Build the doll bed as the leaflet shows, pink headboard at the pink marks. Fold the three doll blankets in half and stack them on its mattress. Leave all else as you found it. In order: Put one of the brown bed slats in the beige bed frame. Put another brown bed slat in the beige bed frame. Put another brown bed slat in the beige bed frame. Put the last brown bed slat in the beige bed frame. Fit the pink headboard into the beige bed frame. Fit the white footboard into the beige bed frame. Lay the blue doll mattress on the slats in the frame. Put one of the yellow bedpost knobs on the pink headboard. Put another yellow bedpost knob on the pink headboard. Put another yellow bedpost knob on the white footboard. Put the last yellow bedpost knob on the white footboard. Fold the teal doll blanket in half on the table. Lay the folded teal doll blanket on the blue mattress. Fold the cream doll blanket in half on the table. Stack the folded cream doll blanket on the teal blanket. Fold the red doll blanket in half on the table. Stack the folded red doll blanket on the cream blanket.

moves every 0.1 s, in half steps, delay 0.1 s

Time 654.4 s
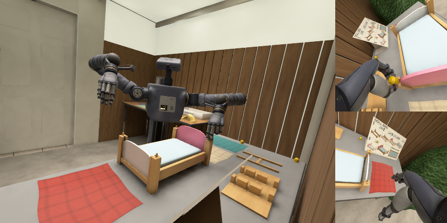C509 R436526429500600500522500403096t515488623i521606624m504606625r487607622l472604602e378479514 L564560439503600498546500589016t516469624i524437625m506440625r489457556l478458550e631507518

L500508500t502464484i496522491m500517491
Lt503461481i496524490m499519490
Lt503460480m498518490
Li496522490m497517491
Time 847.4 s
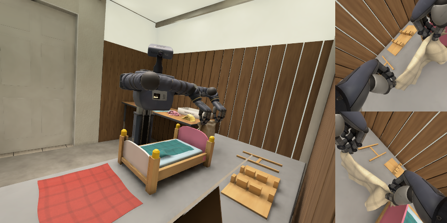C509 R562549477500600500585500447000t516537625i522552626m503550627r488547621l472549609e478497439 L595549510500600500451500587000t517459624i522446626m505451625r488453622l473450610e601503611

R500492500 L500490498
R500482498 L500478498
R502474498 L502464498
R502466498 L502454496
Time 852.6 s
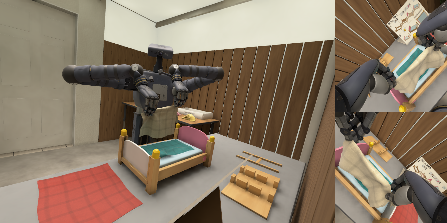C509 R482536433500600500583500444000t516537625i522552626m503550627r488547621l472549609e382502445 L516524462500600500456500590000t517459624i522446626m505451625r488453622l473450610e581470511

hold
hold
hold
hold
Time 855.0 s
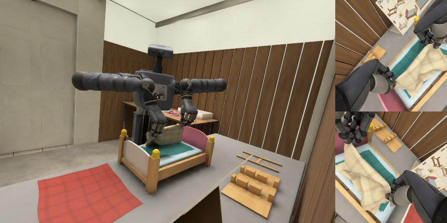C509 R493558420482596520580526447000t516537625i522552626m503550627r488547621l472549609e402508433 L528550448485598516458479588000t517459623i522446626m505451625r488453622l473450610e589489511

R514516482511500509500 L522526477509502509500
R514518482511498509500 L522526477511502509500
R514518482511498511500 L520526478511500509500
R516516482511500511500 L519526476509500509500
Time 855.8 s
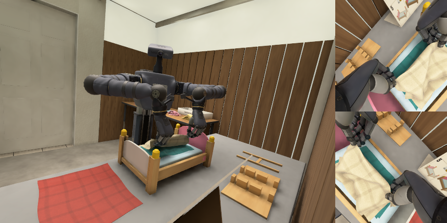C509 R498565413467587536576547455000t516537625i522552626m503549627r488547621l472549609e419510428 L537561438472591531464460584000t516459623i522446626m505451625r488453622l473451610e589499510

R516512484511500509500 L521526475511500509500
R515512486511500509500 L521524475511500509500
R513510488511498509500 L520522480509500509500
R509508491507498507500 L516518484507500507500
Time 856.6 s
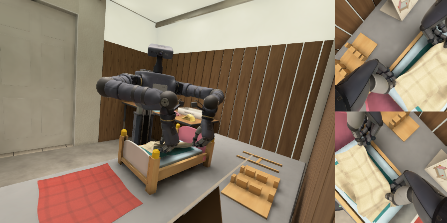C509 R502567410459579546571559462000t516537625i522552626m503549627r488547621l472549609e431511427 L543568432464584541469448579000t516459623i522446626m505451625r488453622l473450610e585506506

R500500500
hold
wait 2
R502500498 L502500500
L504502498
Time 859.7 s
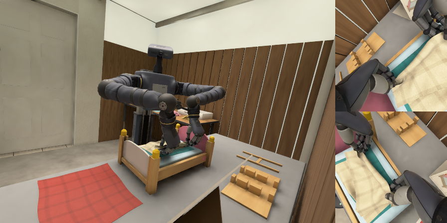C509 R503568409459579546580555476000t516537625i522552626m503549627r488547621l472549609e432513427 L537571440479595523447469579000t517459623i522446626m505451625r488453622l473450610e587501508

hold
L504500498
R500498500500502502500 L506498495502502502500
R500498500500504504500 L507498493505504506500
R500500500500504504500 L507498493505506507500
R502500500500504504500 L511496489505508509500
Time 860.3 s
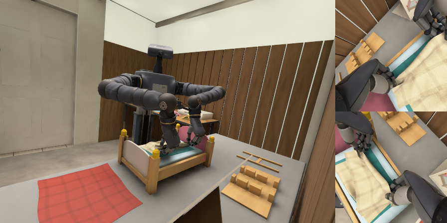C509 R503568409459578547578557474000t516537625i522552626m503549627r488547621l472549609e433513427 L538571439477594526449466579000t517459623i522446626m505451625r488453622l473450610e588501508

R502500500498504504500 L511494487507508511500
R502500500498506504500 L513496486507508511500
R502500500499506506500 L511496487507508509500
R502498500499506506500 L513496486507506509500
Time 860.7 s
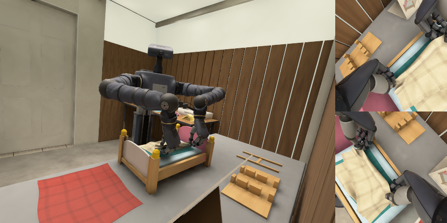C509 R503568409458577548575559471000t516537625i522552626m503549627r488547621l472549609e434512427 L540570436472590532457458580000t516459623i522446626m505451625r488453622l473450610e587503508

R502498500499506506500 L512496484507506511500
R502500500499506506500 L514496484507506511500
R502500500499506506500 L512496484507506511500
R502500500501506506500 L511498487505504511500
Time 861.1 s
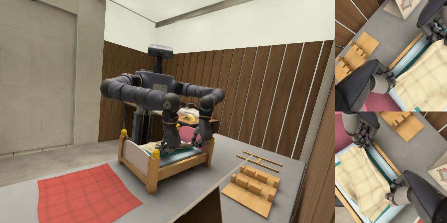C509 R504568409456576549571562467000t516537625i522552626m503549627r488547621l472549609e436512427 L543569433466586539465450579000t516459623i522446626m505451625r488453622l473450610e586506506

R502498500500504504500 L509498489505504507500
L507498493503502506500
R500500500498502502500 L504498496502502504500
R500500500 L502500498
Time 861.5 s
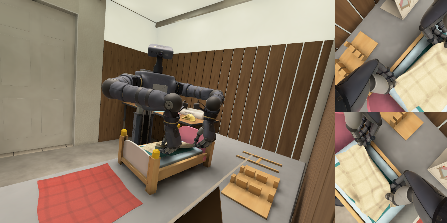C509 R504568409456574550568564465000t516537625i522552626m503549627r488547621l472549609e437512427 L545568431462582542470445578000t516459623i522446626m505451625r488453622l473451610e584507505

R500500500500500500500
R500500500
hold
hold
hold
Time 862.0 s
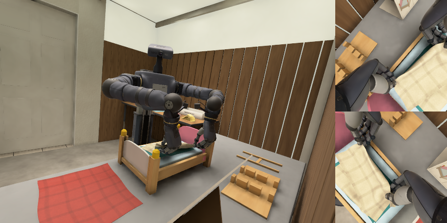C509 R504568409456574550568564465000t516537625i522552626m503549627r488547621l472549609e437512427 L545568431462582543470445578000t516459623i522446626m505451625r488453622l473451610e584507505

hold
R502500502
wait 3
R500498498t501520492i498491496m501494496r499502501l500502500 L500498500t500487495i499510496m500502498r500498500l499499500
Rt500508496i499501499m501504498r499509501l499507501 Lt499499499i499500499m499494500r499492500l498492501
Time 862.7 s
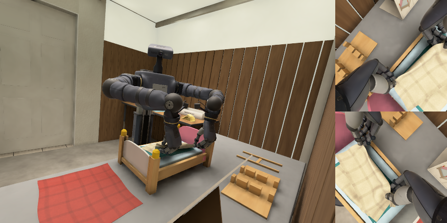C509 R504568409456574550568564465000t516537625i521552626m503549627r488547621l472549609e437512427 L545568431462582543470445578000t516459623i522446626m504450625r488453622l473450610e584507505

R502498498t499493499i500512500m501514499r500516501l499518501 L502498498t499511501i499489500m499485501r500482500l497483501
R502498498t499488500i500517501m501517500r500518500l500519500 L502498498t499516501i499485500m500484501l500483500
Rt499485501i500514500m501515500l501513499 L500496498t499516501i500487499m500487500r501491499l501490499e498490496
R500498498t500492500i500506499m500507499r500507499l501506499 Lt499508501i500494500r500493500l501494499
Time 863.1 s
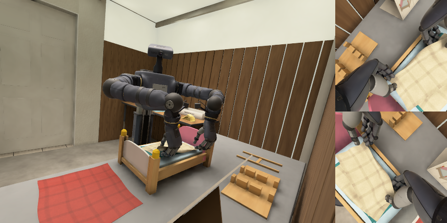C509 R505567408456574550568564465024t515528625i521568626m504566626r487566622l472569609e438511427 L545568431462582543470445578024t515472624i521433626m504434625r488436621l471433610e584506505

R500496498m500502500 Lt500503500i500499500l501496499
R502496498 L500498500
L502496498r500499500
hold
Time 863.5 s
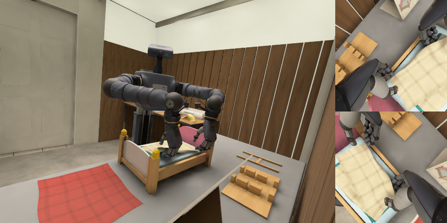C509 R505567408456574550568564465028t515525624i521568625m504569626r487569621l472571609e438511427 L545567430462582543470445578029t515475624i521432626m504431625r487431622l472429609e584506505

R500500498
hold
hold
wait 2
R504494498 L500496500
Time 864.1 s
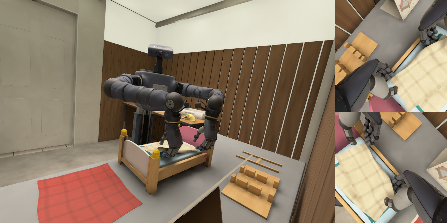C509 R505567408456574550568564465028t515525624i521568625m504568626r487569621l472571609e438511427 L545567430462582543470445578029t515475624i521432626m504431625r488431622l472429609e584506505

R505488493 L502492498
R511482489498500498500 L504488496498500498500
R512478484498500496500 L505484493496500496500
R512470484493500495500 L503478494494500497500
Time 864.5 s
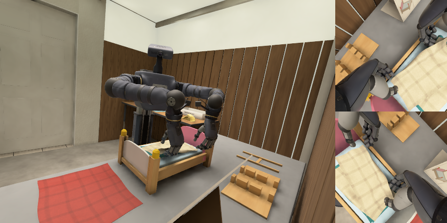C509 R507563405457575549569563464028t515525624i521568625m504568626r487569621l472571609e441510427 L546565429463583542470447579029t515475624i521432626m504431625r488431622l472429609e584504504

R509466489489500491500e490478497 L500472498491502495500
R498470502484500488500e461482496 L491472507487504491500
R486478518482500484500e435488497 L483476514484504488500
R479482527480500482500 L480482518483506488500
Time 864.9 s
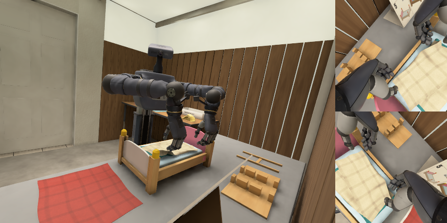C509 R507558405464584541574552458028t515525624i521568625m504568626r487569621l472571609e433506427 L544559430469589535468456584029t515475624i521432626m504431625r488431622l472429609e586500507

R477484529480500480500 L480482518483506488500
R479488529480500480500 L480484520483506488500
R479490529480500482500 L480486520483506488500
R476498533480500482500 L478496521483506488500
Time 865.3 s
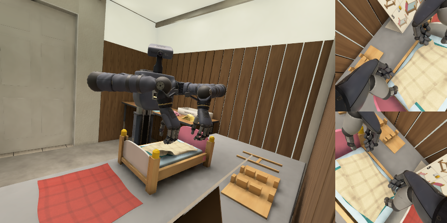C509 R503555411476594526580534451028t515525624i521568625m504568626r487569621l472571609e417506428 L540556434479595523469471591029t515475624i521432626m504431625r488431622l472429609e590496511

R474506535482500482500 L476504521483508488500
R476514535482500484500 L474510521483508488500
R476518535484500486500 L474514521484508488500
R476520535484500486500 L476518521486506487500
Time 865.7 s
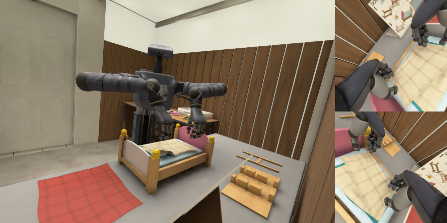C509 R498558418489599512583516447028t515525624i521568625m504568626r487569621l472571609e403508433 L535558438490599511472486595029t515475624i521432626m504431625r488431622l472429609e591495512

R478522533484500486500 L476518521486506487500e495500494
R479520529487500489500 L478518519487506489500e496496496
R483514524489500491500e468504518 L481514514489506493500e496500496
R490510517493500493500 L489510509493504495500
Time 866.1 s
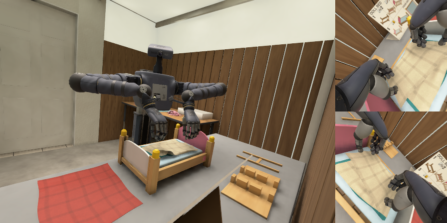C509 R494562424498600502584503446028t515525624i521568625m504568626r487569621l472571609e393510437 L531562441498600502476498597029t515475624i521432626m504431625r488431622l472429609e590495511

R495504511495500494500 L495504507496502496500
R497504506
hold
hold
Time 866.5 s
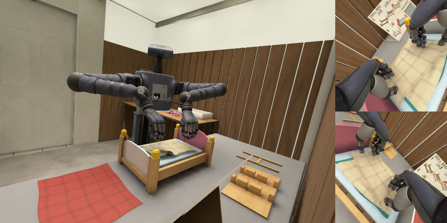C509 R493562426500600500584500446028t515525624i521568625m504568626r487569621l472571609e391510439 L530562442500600500477500597029t515475624i521432626m504431625r488431622l472429609e590495511

R500504500 L500504500
R500510498 L500510500
R502516498 L500516500
R504518498 L500518500
R504522498 L500522500
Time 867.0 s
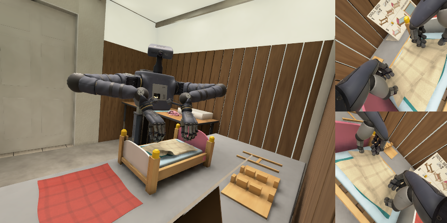C509 R493565425500600500584500446028t515525624i521568625m504568626r487569621l472571609e392511438 L530565442499600500477500597029t515475624i521432626m504431625r488431622l472429609e590497511

R502526498 L500526500
R502524498 L500524500
R502518498 L500518500
R502514498 L500514500
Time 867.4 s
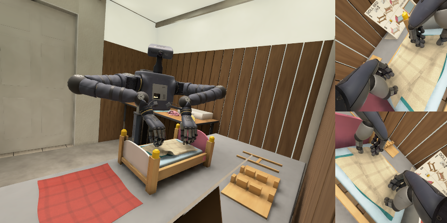C509 R494570425500600500584500446028t515525624i521568625m504568626r487569621l472571609e393513438 L530570442500600500477500597029t515475624i521432626m504431625r488431622l472429609e590501510

R502510498 L500510500
R500508500 L500506500
R500508500 L500506500
R500506500 L500506500
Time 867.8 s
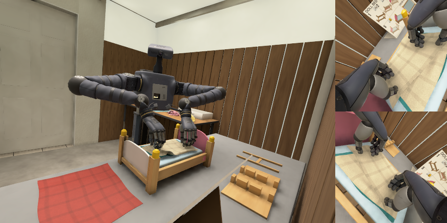C509 R494572424500600500584500446028t515525624i521568625m504568626r487569621l472571609e393514438 L530572442500600500477500597029t515475624i521432626m504431625r488431622l472429609e590502510

R500504500 L500506500
hold
hold
hold
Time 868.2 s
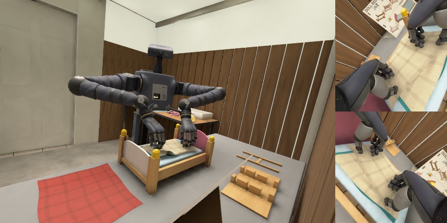C509 R494573424500600500584500446028t515525624i521568625m504568626r487569621l472571609e393514438 L530573442500600500477500597029t515475624i521432626m504431625r488431622l472429609e590502510

R498500500500498502500 L496500502
R498500498500496502500 L494500505500498500500
R496500498500496500500 L493500505500494500500
R494500499500494500500 L491500505500494500500
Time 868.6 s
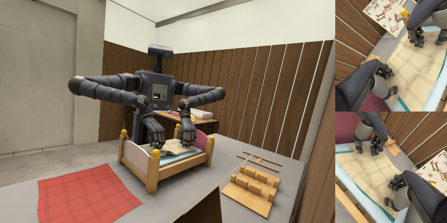C509 R494573424499600500585501448028t515525624i521568625m504568626r487569621l472571609e393514438 L529573443500600500475500597029t515475624i521432626m504431625r488431622l472429609e589503510

R494500499500494500500 L491500505500494500500
R496500496500494500500 L491500505500494500500e491496491
R496500496 L493502505500494500500
R496500498500496500500t500500501 L494500503
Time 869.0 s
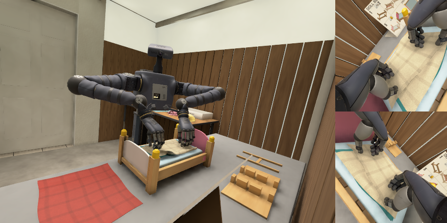C509 R492573424499600500587501452028t515525624i521568625m504568626r487569621l472571609e391513439 L527573444499600500470500596029t515475624i521432626m504431625r488431622l472429609e588502508

hold
R500500500
Rt499500500 Lt500500501
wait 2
R498500498 L496500502500498500500
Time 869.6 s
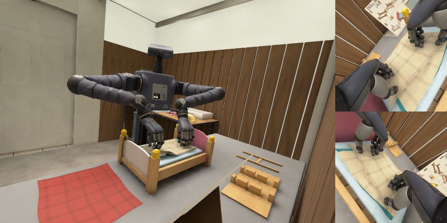C509 R492573424499600500588501453027t515526625i521568625m504568626r487569621l472571609e391513439 L527573444499600500470500595028t515474625i521432626m504431625r488431622l472429609e587502508

R498500498500496500500 L494500503500496500500
R496500498500494500500t499499500 L492500503500494500500
R494500497500494498500 L491500505500494500500
R494500497500494498500 L489500505500494500500t500501499
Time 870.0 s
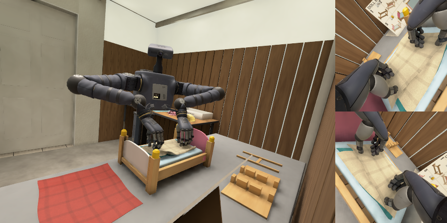C509 R492573423499600500589501455027t515526625i521568625m504568626r487569621l472571609e390513440 L526573445500600500467500594028t515474625i521432626m504431625r488431622l472429609e586503506

R494500497500494500500t500499499 L489500505500494500500
R496500498500494500500 L491502505502494500500
R496500496500494500500 L491502505500494500500
R496500496500494500500 L490500503500494500500
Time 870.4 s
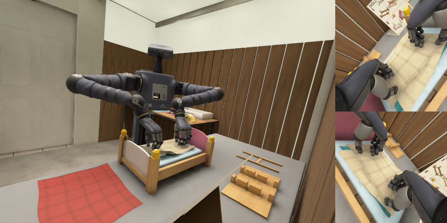C509 R490573423500600500591500459028t515525624i521568625m504568626r487569621l472571609e389512441 L523573446499600501463499593029t515475624i521432626m504431625r488431622l472429609e584504505

R494500497500494500500t500502500i500499500m500498499r500494500l500495500 L488498503500494500500
R494500499500494500500t501508499i500497500m500497499 L488500503500494500500
R496500498500494500500t501513498i500494499m500496499 L491500505500494500500
R498500498500494500500t500498501i500501500m500502500r500504500l500504500 L492500503500494500500
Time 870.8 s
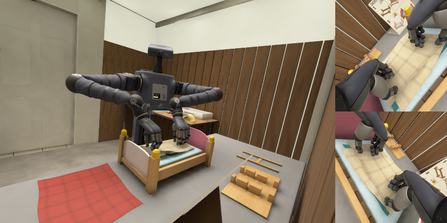C509 R489573422500600500593500464022t515530623i521566625m504566625r487564621l472566609e388512441 L521573447499600500458499591029t515475624i521432626m504431625r488431622l472429609e582504503

R498500498 L494500503500496500500
hold
hold
R500500500t500498500 L500500500
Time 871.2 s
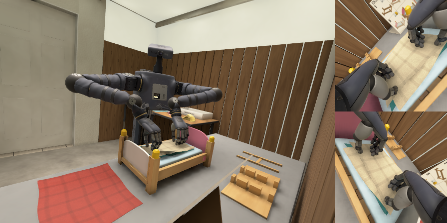C509 R489573422500600500594500465026t515527624i521568625m504569625r487568621l472571609e388512441 L520573447499600500456499590029t515475624i521432626m504431625r488431622l472429609e581505502

Rt500498500
Rt500498500
Lt500505500i500495500m500495500r500495500l500495500
L500498500t500513500i500487500m500487500r500487500l500487500
L500494500t500517501i500483500m500483501r500486500l500483500
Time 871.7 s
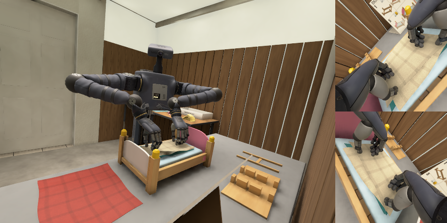C509 R489573422500600500594500465028t515525624i521568625m504569625r487568621l472571609e388512441 L520573447499600500456499590039t515480624i521426626m504426625r487426622l472423609e581505502

L500490500t500513500m500488500r500488500
L500488500
R500500500500498500500 L500488504500494500500
L501488506500490498500e495486494
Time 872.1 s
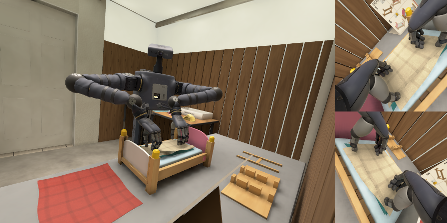C509 R489573422500600500594500466028t515525624i521568625m504569625r487568621l472571609e388512441 L520570447499600500455499589064t515492624i521414626m504414625r487414622l472411609e581504502

R500500500500498500500 L499492506498486498500
R498500500500498500500 L499498508498482498500
R500500500500496500500 L499502510498480498500
L499504510498480498500
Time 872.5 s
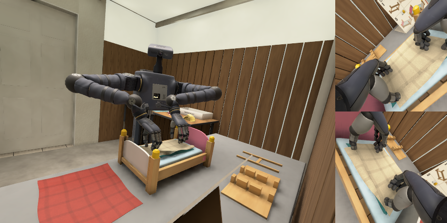C509 R489573422500600500595500468028t515525624i521568625m504569625r487568621l472571609e388512441 L520569449501600499444502583064t515493624i521414626m504414625r487414622l472411609e579503500

R500500500502498500500 L501502510498480498500
R500500500500496500500 L501502510500480498500
Rt500500501 L499502510500480498500
R500500500500498500500 L499504508498480498500
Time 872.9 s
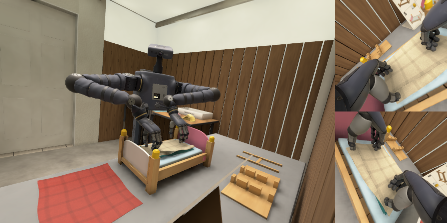C509 R489573422500600500595500470028t515525624i521568625m504569625r487568621l472571609e388512441 L520570451502600498432503573064t515493624i521414626m504414625r487414622l472411609e576505499

L499506506498488498500
L500510502500496500500
L500508500500498500500
R500502500 L500506500
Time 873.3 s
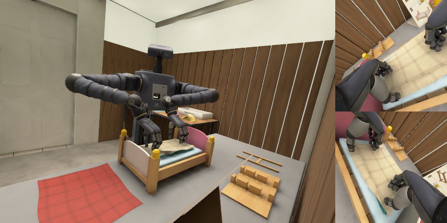C509 R489573422500600500596500471028t515525625i521568625m504569625r487568621l472571609e388511441 L520572452503600497428504569064t515493624i521414626m504414625r487414622l472411609e574507498

L500506500
Rt499500499 L500508500e498496498
L500510500
Rt499499499 L500508500
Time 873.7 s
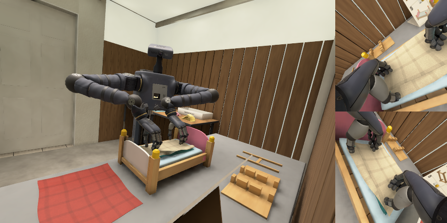C509 R489573422500600500596500471028t515525624i521568625m504569625r487568621l472571609e388512441 L520573452503600497428504569064t515493624i521414626m504414625r487414622l472411609e574507497

hold
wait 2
R498500498500498500500 L498502500500502500500t500490501i500508500m500508501r500508500l500509500
R498500496 L496504502502504500500t500488501i500511500m500512501r500511500l500512500
R497500494500498500500 L496504502502506500500t501491500i500510500r500506500
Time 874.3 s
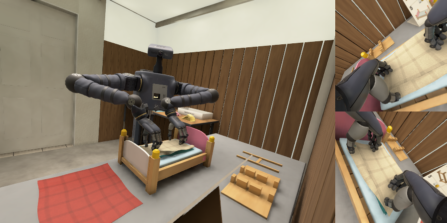C509 R488573422500600500596500471028t515525624i521568625m504569625r487568621l472571609e388512441 L520573452503600497428504569058t514490625i521418626m504417626r487418622l472417610e574507497

R497500494500496500500 L494504503500506500500t501497500m500506500r500505500
R496500496t499500501 L494504505500506500500t500497499m501504499
R496500496500498500500 L493504505500506502500t500497499i500503499r500507500l500505500
R495500494500496500500 L493504505500508502500t501490499i500507499m500505499r500506500l500506500
